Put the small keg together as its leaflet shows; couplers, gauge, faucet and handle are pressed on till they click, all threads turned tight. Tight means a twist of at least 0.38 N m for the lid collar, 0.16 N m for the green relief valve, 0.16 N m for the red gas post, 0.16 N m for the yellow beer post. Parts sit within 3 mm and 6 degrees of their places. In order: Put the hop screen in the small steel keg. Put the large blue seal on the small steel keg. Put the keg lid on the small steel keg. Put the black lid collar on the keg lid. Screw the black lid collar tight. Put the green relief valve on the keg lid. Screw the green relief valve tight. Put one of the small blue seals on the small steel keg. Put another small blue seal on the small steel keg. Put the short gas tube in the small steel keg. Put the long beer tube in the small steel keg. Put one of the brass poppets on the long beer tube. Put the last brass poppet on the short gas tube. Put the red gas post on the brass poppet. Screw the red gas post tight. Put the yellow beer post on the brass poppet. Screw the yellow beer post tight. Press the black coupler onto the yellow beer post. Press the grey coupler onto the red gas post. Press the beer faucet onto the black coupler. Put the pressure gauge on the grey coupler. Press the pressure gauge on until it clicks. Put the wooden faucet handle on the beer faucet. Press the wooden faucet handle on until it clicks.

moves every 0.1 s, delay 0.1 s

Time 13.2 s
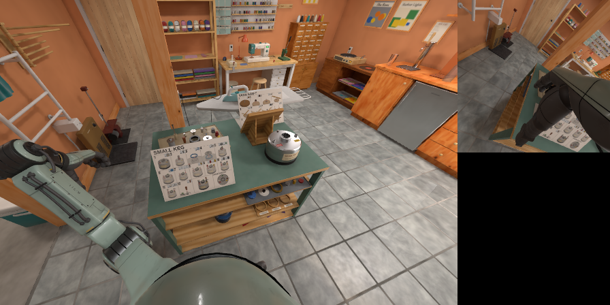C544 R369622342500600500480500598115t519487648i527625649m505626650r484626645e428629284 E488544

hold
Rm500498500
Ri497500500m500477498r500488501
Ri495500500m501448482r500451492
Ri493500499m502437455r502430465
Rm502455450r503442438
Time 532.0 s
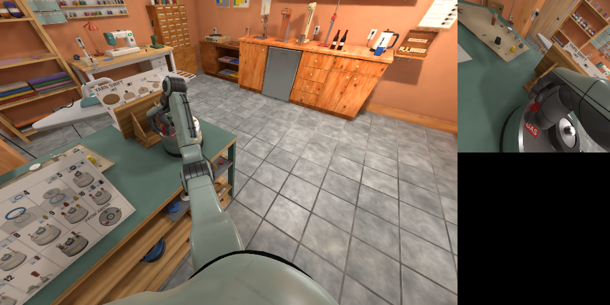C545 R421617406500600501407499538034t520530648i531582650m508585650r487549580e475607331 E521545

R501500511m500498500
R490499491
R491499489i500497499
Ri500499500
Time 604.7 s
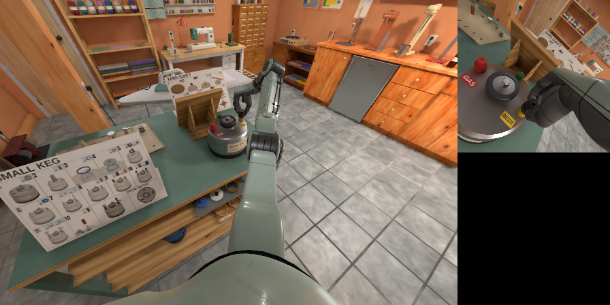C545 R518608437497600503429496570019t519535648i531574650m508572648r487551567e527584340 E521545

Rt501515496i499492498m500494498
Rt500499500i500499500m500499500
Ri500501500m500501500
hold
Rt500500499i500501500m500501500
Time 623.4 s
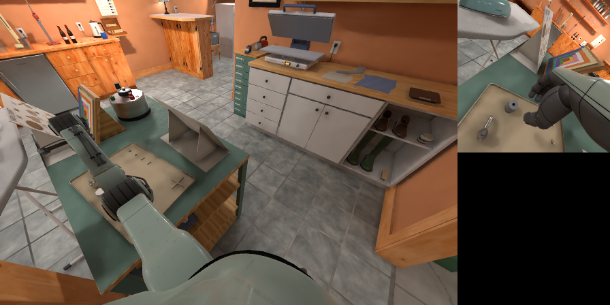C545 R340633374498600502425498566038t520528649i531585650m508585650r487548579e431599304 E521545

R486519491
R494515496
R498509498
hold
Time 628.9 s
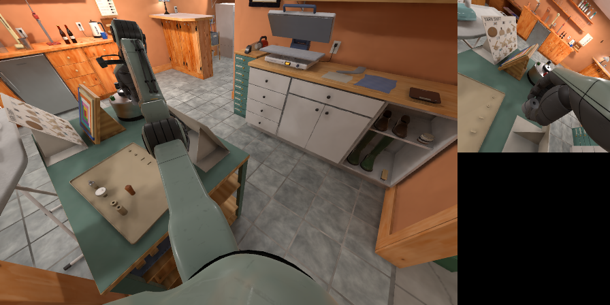C545 R400575415498600502426497568020t519537649i531576651m508577650r487552567e459566333 E521545

R519480514
R514485510
R509491505
R503496502
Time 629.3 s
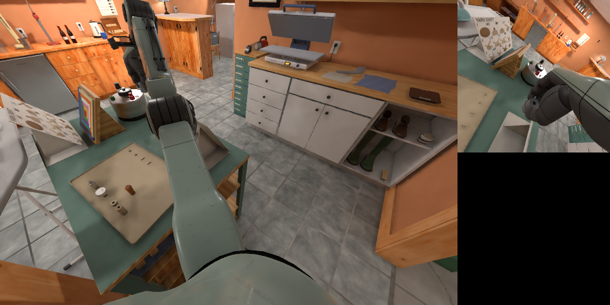C545 R409566421498600502427497568020t519537649i531576651m508577650r487552567e465553335 E521545

hold
R500500500
hold
B502500498
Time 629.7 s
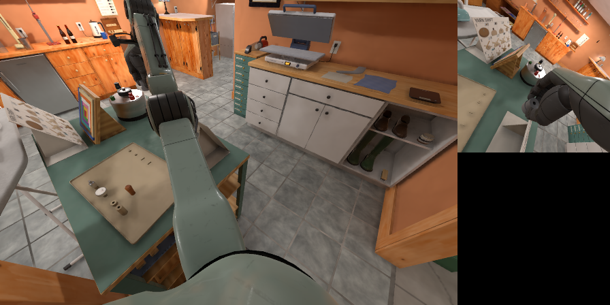C545 R410565422498600502427497568020t519537649i531576651m508577650r487552567e466552335 E521545

B508500492
B516500483
B525499474
R503501503 B533499466
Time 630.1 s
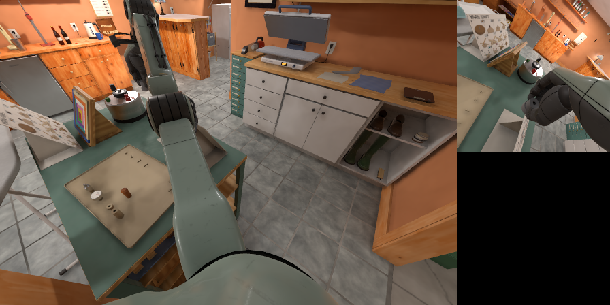C545 R410565422498600503427497568020t519537649i531576651m508577650r487552567e466552336 E521545

R504500503t503514496i499491497m499493497 B540499461
B546498455
B551498448
B555497444
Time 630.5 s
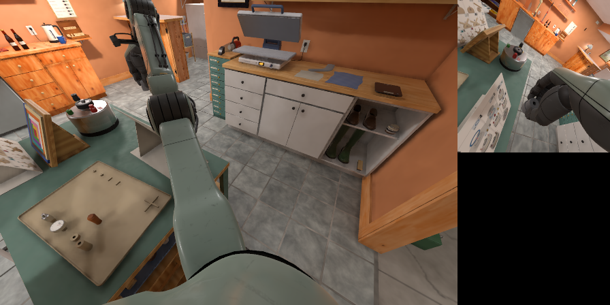C545 R411565422498600503427497568020t520537649i531576650m508577650r487552567e466551335 E521545

R502500501 B558497441
B560497440
B560497440
B559497439
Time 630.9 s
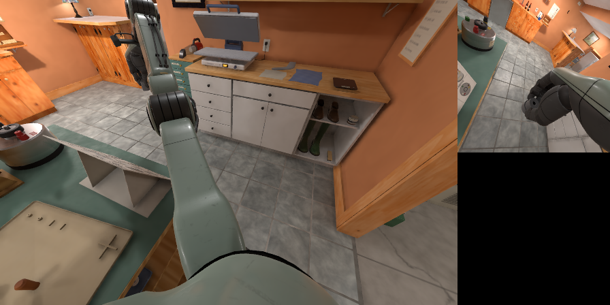C545 R411565422498600502427497568020t520537649i531576650m507576649r487552567e466551335 E521545

B557497442
B553497446
B548497451
B543498457
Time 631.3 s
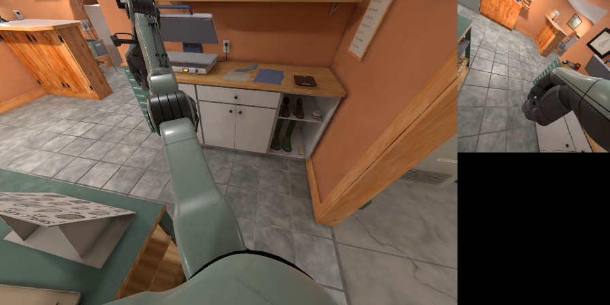C545 R411565422498600502427497568020t520537649i531576650m507576649r487552567e466551335 E521545

B537498464
R498499498 B529499471
B521499479
B513499487
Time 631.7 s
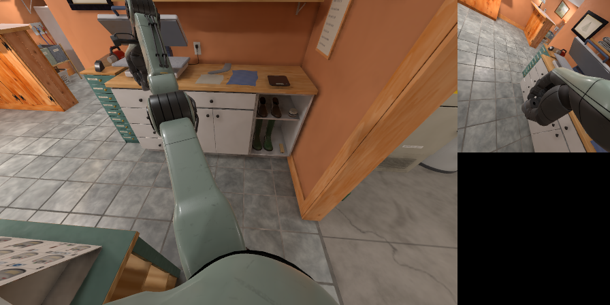C545 R411565422498600502427497568020t520537649i531576650m507576649r487552567e466551334 E521545

R497499497
R498499497
hold
hold
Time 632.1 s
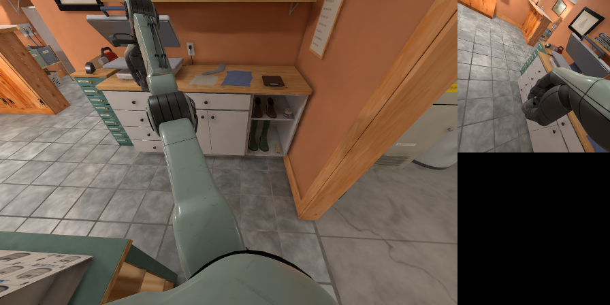C545 R410565422498600502427497568020t520537649i531576650m507576649r487552567e466552335 E521545

hold
hold
Rt501514496m500495498
hold
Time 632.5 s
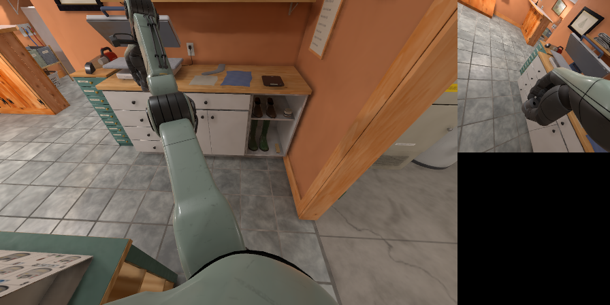C545 R410565422498600502427497568020t520537649i531576650m507576649r487552567e466552335 E521545

hold
B500500500
B501500501
B504500504
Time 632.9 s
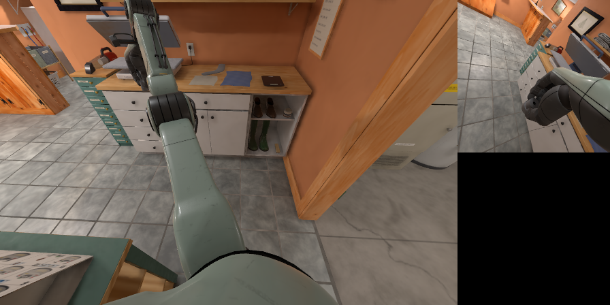C545 R410565422498600503427497568020t520537649i531576650m507576649r487552567e466552335 E521545

B507500508
B510500513
B514500517
B518500522
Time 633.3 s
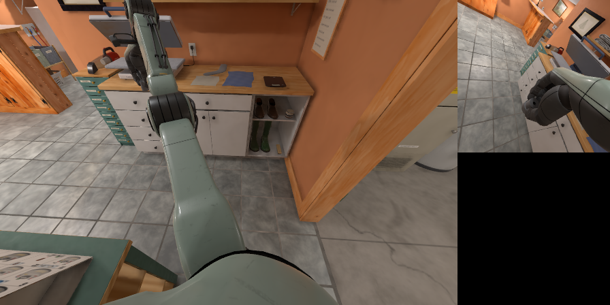C545 R410565422498600503427497568020t520537649i531576650m507576649r487552567e466552335 E521545

R499500500 B521501526
B524501530
B528501532
B531501535
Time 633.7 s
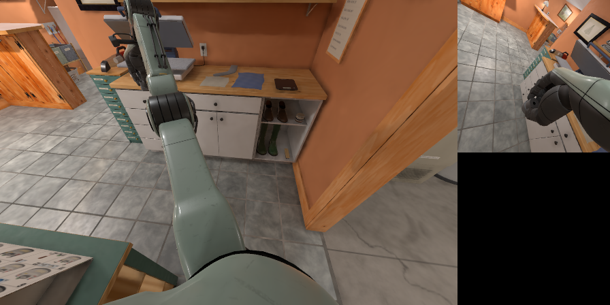C545 R410565422498600503427497568020t520537649i531576650m507576649r487552567e466552335 E521545

B534502540
B537502543
B540502544
B543502546
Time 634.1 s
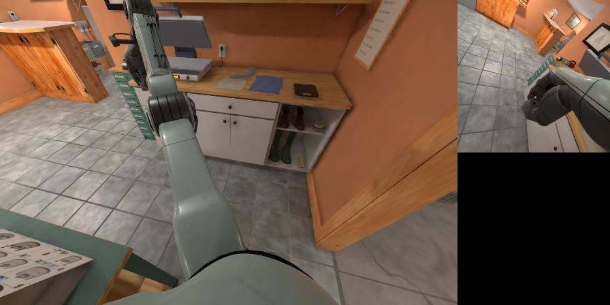C545 R410565422498600503427497568020t520537649i531576650m507576649r487552567e466552335 E521545

R500500500 B545503550
B548503553
B550503553
B552503555
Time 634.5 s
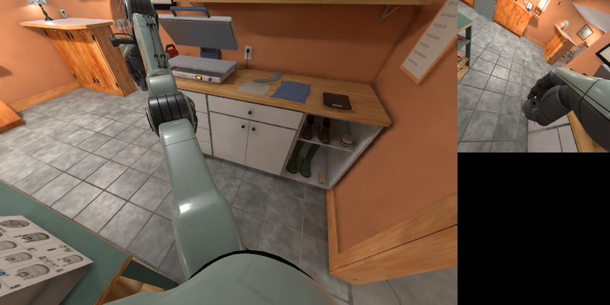C545 R409565422498600503427497568020t520537649i531576650m507576649r487552567e465552335 E521545

B554504557
B557504559
B558504559
B559504561
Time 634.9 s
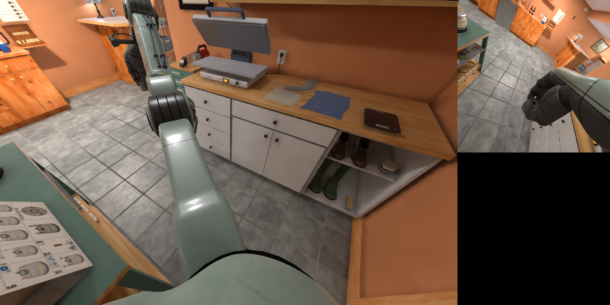C545 R409565422498600503427497568020t520537649i531576650m507576649r487552567e465552335 E521545

B561504563
B562505564
R499500500 B563505566
B564505565
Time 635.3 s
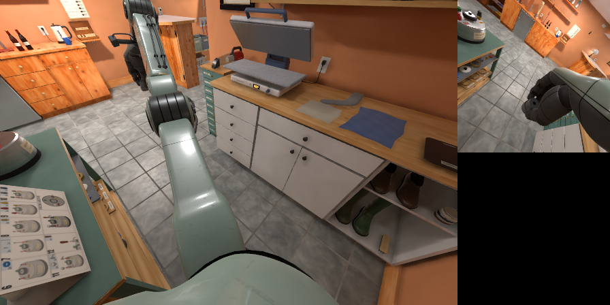C545 R410565422498600503427497568020t520537649i531576650m507576649r487552567e465552335 E521545

B565505565
B565505567
B565505567
B566505568
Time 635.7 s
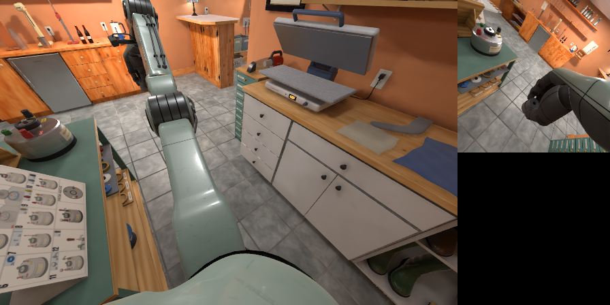C545 R409565422498600502427497568020t520537649i531576650m507576649r487552567e465552335 E521545

B566505568
Rt501514496i498490497 B565505567
B564505566
B564505565
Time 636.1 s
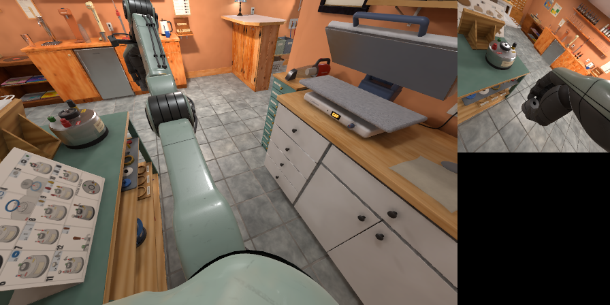C545 R409565422498600502427497568020t520537649i531576650m507576649r487552567e465552335 E521545

B563505564
B562504562
B561504560
B560504560
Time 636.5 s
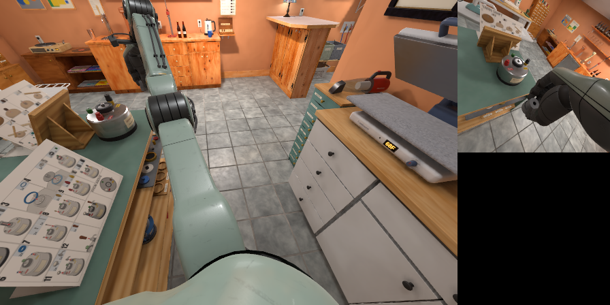C545 R409565422498600502427497568020t519537649i531576650m507576649r487552567e465552335 E521545

B558504558
B556503555
B554503553
R501500500 B552503552
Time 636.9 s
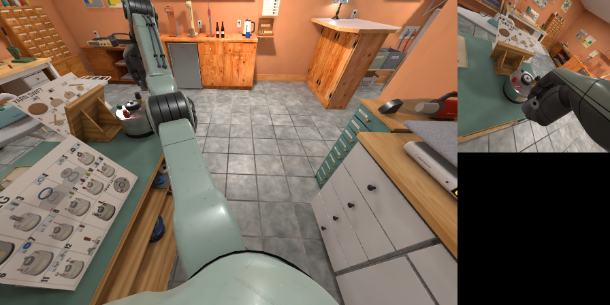C545 R409565422498600502427497568020t519537649i531576650m507576649r487552567e465552335 E521545

B551502550
B549502546
B545502545
R500499499 B543502543
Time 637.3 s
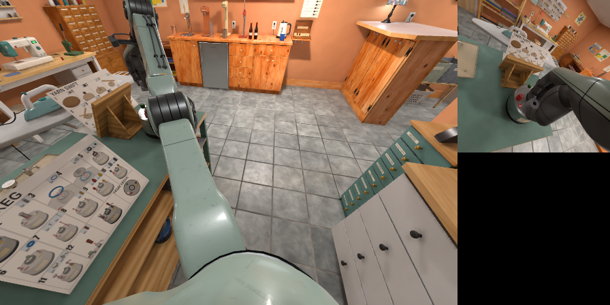C545 R410565422498600502427497568020t519537649i531576650m507576649r487552567e465552335 E521545

B541501539
B538501536
R502500501 B534501535
B531501532
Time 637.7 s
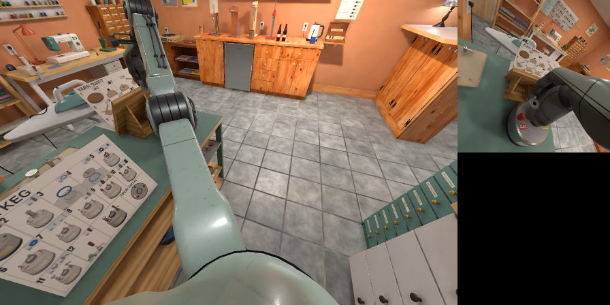C545 R410565422498600502427497568020t519537649i531576650m507576649r487552567e465552335 E521545

B529501528
B526500525
B522500521
B519500519
